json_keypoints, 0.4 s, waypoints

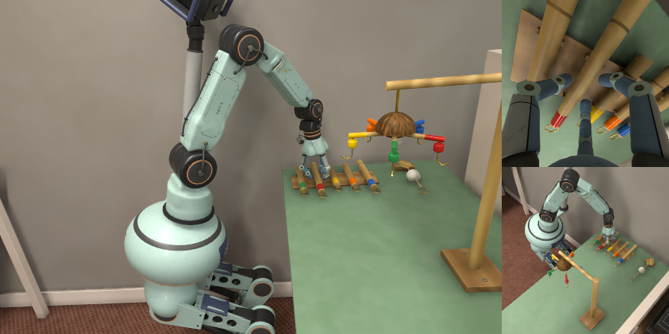R 383 205 33, 13 0 -99, 99 0 13, 44, tips 0 -30 147, 26 15 147, -26 15 147. Base. Camera 213 -1007 641, -6 91 -42, 100 2 -9
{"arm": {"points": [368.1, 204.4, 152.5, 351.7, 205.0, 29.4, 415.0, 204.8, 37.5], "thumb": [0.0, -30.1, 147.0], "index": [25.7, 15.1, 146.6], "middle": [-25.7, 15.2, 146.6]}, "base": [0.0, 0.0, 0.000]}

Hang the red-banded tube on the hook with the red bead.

{"arm": {"points": [369.3, 204.1, 142.8, 359.9, 204.9, 20.6, 409.7, 204.8, 27.1], "thumb": [0.0, -23.9, 145.5], "index": [19.8, 11.3, 145.2], "middle": [-19.8, 11.3, 145.2]}, "base": [0.1, 0.0, 0.000]}
